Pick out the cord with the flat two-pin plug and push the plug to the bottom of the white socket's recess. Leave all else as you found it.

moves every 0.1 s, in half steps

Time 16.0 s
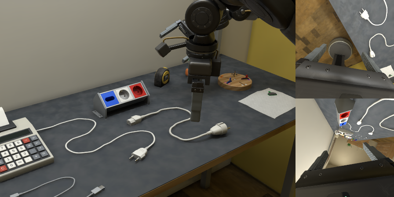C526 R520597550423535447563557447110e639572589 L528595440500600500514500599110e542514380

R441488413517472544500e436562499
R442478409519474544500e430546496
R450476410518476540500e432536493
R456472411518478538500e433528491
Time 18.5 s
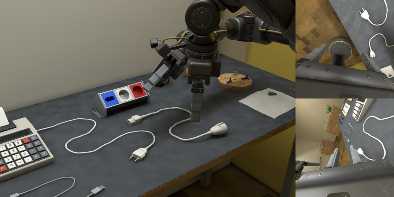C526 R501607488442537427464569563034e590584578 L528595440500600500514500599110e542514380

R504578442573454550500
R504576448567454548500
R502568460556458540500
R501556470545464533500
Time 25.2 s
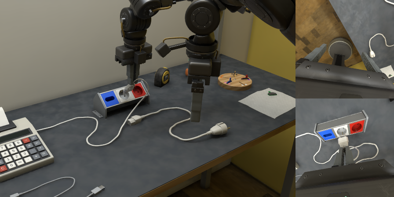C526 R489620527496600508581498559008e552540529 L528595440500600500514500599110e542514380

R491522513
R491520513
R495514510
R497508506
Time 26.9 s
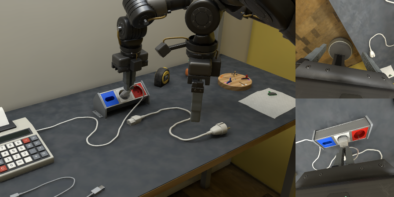C526 R486627531495599510581498558008e550545529 L528595440500600500514500599110e542514380

R495510508
R493514509
R493516511502500500500
R493514509
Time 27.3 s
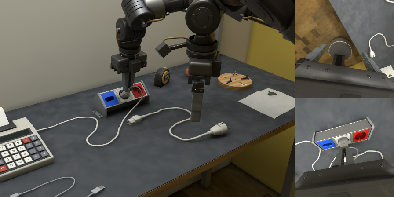C526 R485628532496599510581498558008e549547528 L528595440500600500514500599110e542514380

R495514511
R493518513
R490520515
R490524515
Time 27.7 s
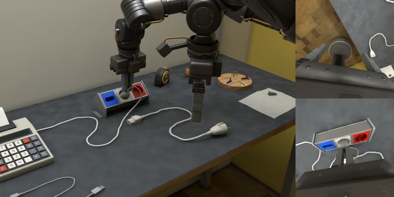C526 R484629533496599510581498558008e548548527 L528595440500600500514500599110e542514380

R498504502500500500500
hold
hold
hold
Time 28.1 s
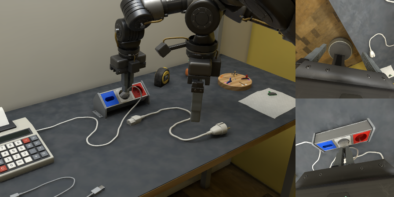C526 R484629533496599510581498558008e548548527 L528595440500600500514500599110e542514380

R500504504
hold
hold
R500504502502500500500
R500504500
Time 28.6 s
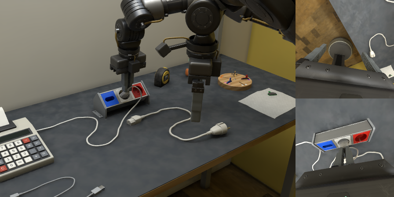C526 R484629533496599510581498558008e548548527 L528595440500600500514500599110e542514380

R500502500
hold
hold
R502502500500500500520
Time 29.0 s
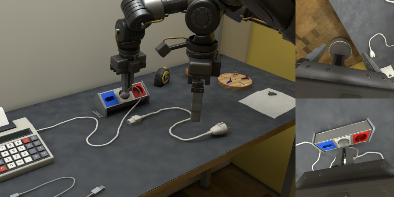C526 R484629533495599510581498558008e548548528 L528595440500600500514500599110e542514380

hold
hold
hold
hold
R500494500
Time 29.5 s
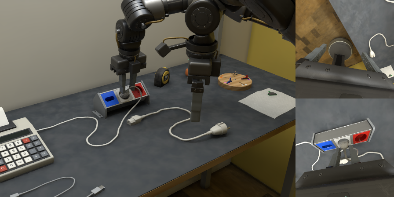C526 R484629533495599510581498558028e549548528 L528595440500600500514500599110e542514380

R500484498
R500468498
R500450496
R500434498
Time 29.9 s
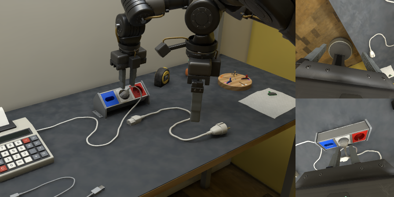C526 R484624533495599510581498558028e549545527 L528595440500600500514500599110e542514380

R498422500
R498420502
R498428504
R498444504
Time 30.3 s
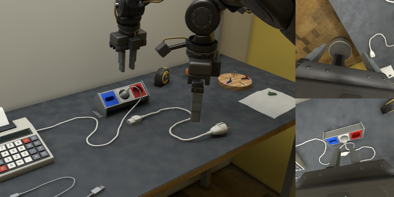C526 R484608533495599510581498558028e550538521 L528595440500600500514500599110e542514380

R496462502
R498480502e500488484
Re503490494
R502498500
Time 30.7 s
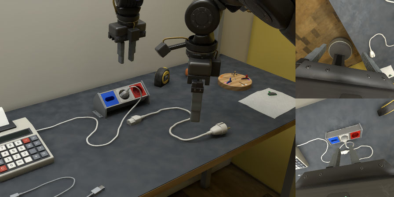C526 R483603534495599510581498558028e549535517 L528595440500600500514500599110e542514380

hold
hold
R500500500
hold
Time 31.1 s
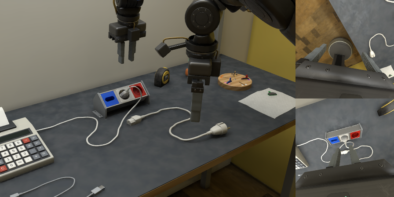C526 R483603533495599510581498558028e550535517 L528595440500600500514500599110e542514380

hold
hold
hold
hold
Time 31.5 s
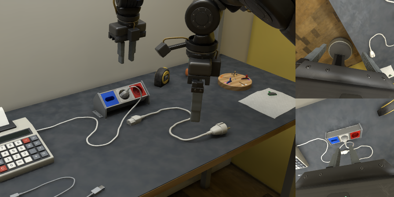C526 R483603534495599510581498558028e550535517 L528595440500600500514500599110e542514380

done
